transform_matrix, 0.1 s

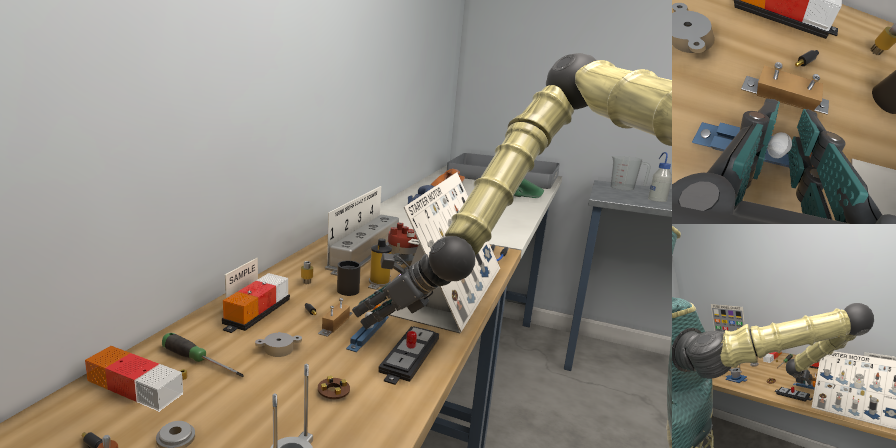R 700 -297 909, 73 1 -68, 1 -100 0, 23. Camera 284 647 1435, 45 -84 -31, -88 -48 3
matrix: 0.683 0.012 0.730 0.700 0.011 -1.000 0.007 -0.297 0.730 0.003 -0.683 0.909; gripper: 0.023

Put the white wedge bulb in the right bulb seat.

matrix: 0.684 0.012 0.730 0.700 0.011 -1.000 0.007 -0.297 0.730 0.004 -0.684 0.909; gripper: 0.016
